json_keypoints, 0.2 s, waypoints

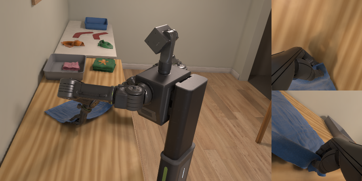R 538 -207 53, 16 3 -99, 97 17 16, 0, tips 12 37 102, 16 50 105, 3 51 105, -10 45 102, -23 46 92. L 514 206 54, 83 34 -44, 47 0 88, 0, tips 14 -33 105, 18 -45 106, 3 -42 106, -10 -38 103, -23 -40 92. Base. Camera -528 1046 964, 51 -73 -46, -78 -61 10
{"right": {"points": [518.4, -211.1, 171.5, 527.6, -209.0, 51.4, 547.5, -205.5, 54.7], "thumb": [11.5, 37.4, 102.1], "index": [16.1, 50.1, 104.8], "middle": [2.6, 50.7, 105.1], "ring": [-10.3, 45.3, 102.5], "little": [-23.2, 46.4, 92.1]}, "left": {"points": [414.8, 165.6, 106.9, 519.0, 206.3, 62.3, 509.5, 206.3, 44.7], "thumb": [14.3, -33.1, 105.3], "index": [18.2, -45.5, 106.5], "middle": [3.3, -42.3, 105.5], "ring": [-10.3, -37.9, 102.6], "little": [-23.0, -39.7, 92.1]}, "base": [0.0, 0.0, 0.000]}

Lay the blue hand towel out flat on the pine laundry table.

{"right": {"points": [519.7, -211.4, 164.9, 527.2, -210.1, 44.7, 546.6, -206.7, 47.6], "thumb": [16.0, 58.1, 91.1], "index": [17.0, 35.2, 99.2], "middle": [3.4, 42.7, 101.8], "ring": [-10.3, 45.1, 102.4], "little": [-23.2, 46.3, 92.1]}, "left": {"points": [413.7, 166.3, 103.0, 517.4, 206.9, 57.0, 507.7, 207.0, 39.6], "thumb": [16.5, -64.5, 88.2], "index": [16.2, -25.5, 97.6], "middle": [4.3, -33.5, 100.6], "ring": [-10.2, -38.4, 102.5], "little": [-22.8, -40.1, 92.1]}, "base": [0.2, 0.1, -0.001]}
